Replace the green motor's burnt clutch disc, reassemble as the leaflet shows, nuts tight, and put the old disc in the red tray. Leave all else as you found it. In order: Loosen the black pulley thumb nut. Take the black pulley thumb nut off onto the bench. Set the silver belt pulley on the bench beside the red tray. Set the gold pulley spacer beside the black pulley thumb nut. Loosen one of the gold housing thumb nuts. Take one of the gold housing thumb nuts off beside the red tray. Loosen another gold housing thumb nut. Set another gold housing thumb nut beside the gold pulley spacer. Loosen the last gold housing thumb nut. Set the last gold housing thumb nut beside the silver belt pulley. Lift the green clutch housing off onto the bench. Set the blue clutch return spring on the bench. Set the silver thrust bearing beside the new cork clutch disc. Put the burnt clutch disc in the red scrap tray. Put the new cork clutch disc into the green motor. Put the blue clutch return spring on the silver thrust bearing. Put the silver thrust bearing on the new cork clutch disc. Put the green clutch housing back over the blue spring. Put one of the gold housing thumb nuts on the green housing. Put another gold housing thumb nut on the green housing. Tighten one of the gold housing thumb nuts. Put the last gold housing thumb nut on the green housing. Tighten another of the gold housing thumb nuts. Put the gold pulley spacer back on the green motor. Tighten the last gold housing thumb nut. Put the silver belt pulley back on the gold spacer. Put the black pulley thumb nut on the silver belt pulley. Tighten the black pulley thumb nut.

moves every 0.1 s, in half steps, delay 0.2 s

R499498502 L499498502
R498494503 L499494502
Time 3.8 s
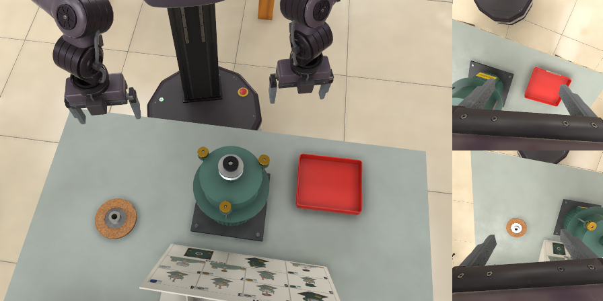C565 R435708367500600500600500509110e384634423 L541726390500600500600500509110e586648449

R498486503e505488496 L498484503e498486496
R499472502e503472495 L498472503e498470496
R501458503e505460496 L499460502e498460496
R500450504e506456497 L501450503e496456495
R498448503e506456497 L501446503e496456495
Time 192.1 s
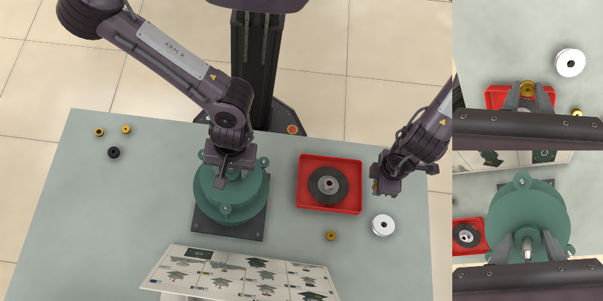C565 R501737347500600500401500515060e444631380 L594776350500600500487500401024e632656391

R484406516500494500491e480444523 L408442479500464500500
R453440537500482500500 L407444480500464500500
R423480557500468500500 L405444479500464500500
R410512563502464501500 L404444478501464498500
R413532560502462501500 L404444478501464498500
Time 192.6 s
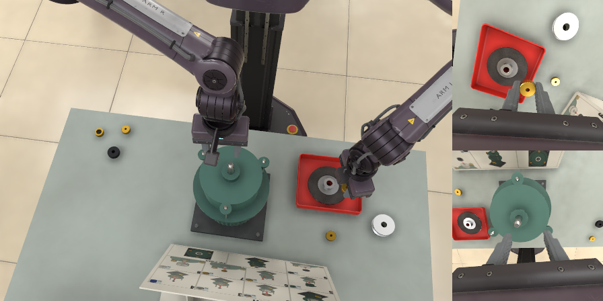C565 R491719354500600499400500501051e431617388 L569761344500600500521500402024e622655380

R422548558500462500500 L406444478500464500500e439488450
R426558554500462500500e450516526 L411444478499464502500e435484453
R429564553500462500500e446532524 L410442480500464500500e426470452
R431564554500464500500e433562530 L407444480502464501500e413450454
R427566557500464500500e426580543 L405446479500464500500e410440463
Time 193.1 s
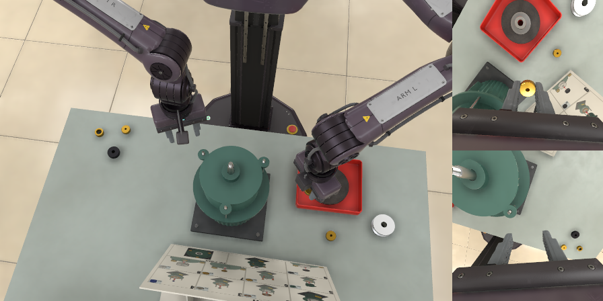C565 R470733369500600500406500465051e414622397 L543745337500600500553500415024e605651367

R425566553500464500500e425582556 L405446479500464500500e403438471
R426566554500464500500e432582569 L404454478500464500500e398446477
R428564555499462502500e440576578 L402464477499464502500e396472483
R429564553499462502500e448566585 L400478476499462502500
R430564552500462500500e458550587 L403492476500464500500
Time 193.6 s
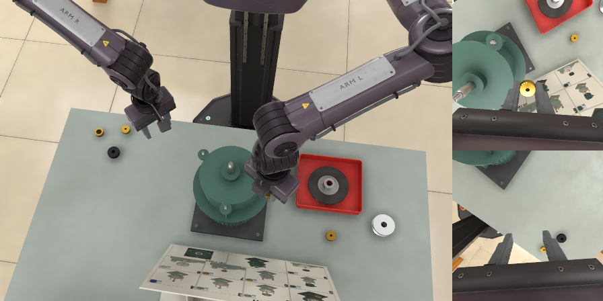C565 R447753386500600500426500432051e394643415 L513732330500600500581500441024e579637359

R430566552500462500500e469540584 L421514481500472500500
R431564550500462500500e477532579 L444528488499482502500
R432564553499462502500e484522571 L475522495499490502500
R435562552499464502500
R446560545500470500500 L506498501
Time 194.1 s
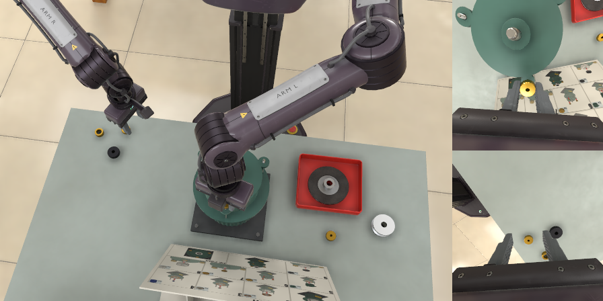C565 R427772400500600500454500411051e386654438 L496736326500600500591500458024e559642359

R458554531498476499500e501516519
R476534516498486499500e501514510
R494510506
hold
hold
